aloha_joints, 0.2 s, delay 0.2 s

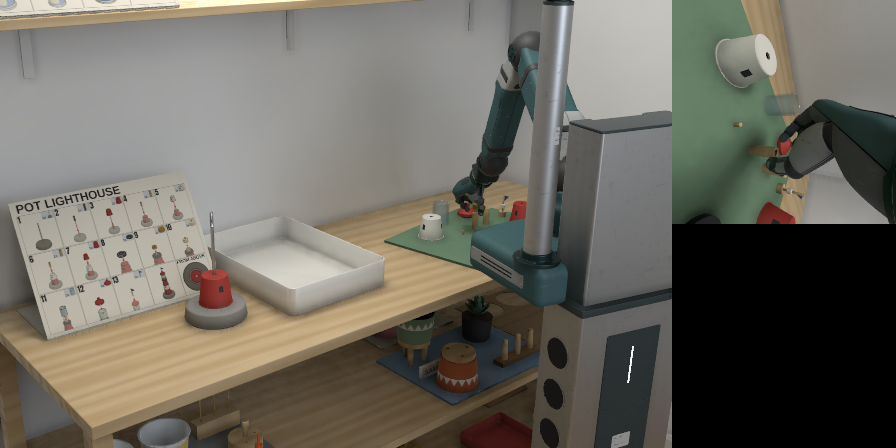R joints 13 43 112 -23 -47, 637 -148 70, 21 -50 -84, 92 39 0, 17, tips 15 24 124, 15 69 125, 6 44 74. Torso joints 610. Base. Camera -1275 1140 833, 86 -39 -33, -41 -91 0
[0.226, 0.749, 1.950, -0.397, -0.824, 0.18, 0.015, 0.024, 0.124, 0.015, 0.069, 0.125, 0.006, 0.044, 0.074, 0.610, 0.000, 0.000, 0.000]

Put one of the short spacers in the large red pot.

[0.240, 0.812, 1.908, -0.418, -0.827, 0.18, 0.015, 0.025, 0.125, 0.016, 0.069, 0.125, 0.006, 0.044, 0.074, 0.610, 0.000, 0.000, 0.000]
